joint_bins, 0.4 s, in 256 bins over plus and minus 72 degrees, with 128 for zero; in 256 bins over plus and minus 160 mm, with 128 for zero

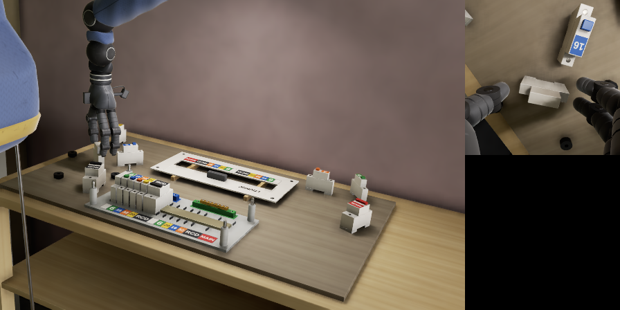R joints 92 7 -118 91 -63 2 -62, 726 95 77, 0 0 -100, -56 -83 0, 90, tips 0 -57 177, 15 55 178, -15 55 178. Torso joints 874. Base. Camera -533 -772 598, 89 32 -33, 37 -93 8

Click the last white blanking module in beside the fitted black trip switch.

125 127 127 126 130 126 127 151 128 128 128 128 128 128 128 128 128 128 128 128 128
